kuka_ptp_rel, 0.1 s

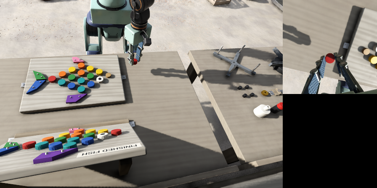R joints 12 21 33 142 -29 23 13, 309 94 78, -1 0 -100, 55 -83 -1, 30. Torso joints 350. Base. Camera 868 -23 639, -53 18 -83, 14 98 13

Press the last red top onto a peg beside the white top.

PTP_REL {A1 3.70, A2 0.36, A3 -0.31, A4 -0.69, A5 0.10, A6 0.35, A7 -4.21}
GRIP(0.2)
